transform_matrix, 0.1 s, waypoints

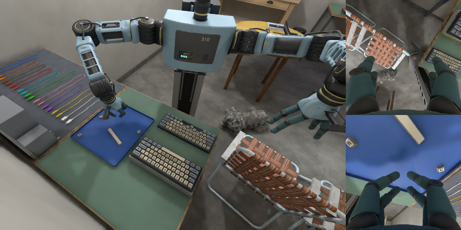R 350 -345 69, -25 0 -97, 5 -100 -1, 13, tips 18 -15 131, 19 15 131, -19 15 131, -19 -15 131. L 496 339 298, 0 0 -100, 0 -100 0, 112, tips 19 66 131, 19 -66 131, -19 -66 131, -19 66 131. Base. Camera 834 -35 688, -64 -4 -77, -13 99 6
right matrix: 0.966 0.049 -0.252 0.350 0.050 -0.999 -0.002 -0.345 -0.252 -0.011 -0.968 0.069; gripper: 0.013; thumb: 0.018 -0.015 0.131; index: 0.019 0.015 0.131; middle: -0.019 0.015 0.131; ring: -0.019 -0.015 0.131
left matrix: 1.000 0.000 -0.002 0.496 0.000 -1.000 -0.001 0.339 -0.002 0.001 -1.000 0.298; gripper: 0.112; thumb: 0.019 0.066 0.131; index: 0.019 -0.066 0.131; middle: -0.019 -0.066 0.131; ring: -0.019 0.066 0.131
base: 0.000 0.000 0.000

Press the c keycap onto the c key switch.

right matrix: 0.859 0.459 -0.228 0.344 0.443 -0.889 -0.120 -0.454 -0.258 0.002 -0.966 0.058; gripper: 0.014; index: 0.019 0.016 0.131; middle: -0.019 0.016 0.131
left matrix: 1.000 0.000 -0.001 0.496 0.000 -1.000 0.000 0.340 -0.001 0.000 -1.000 0.298
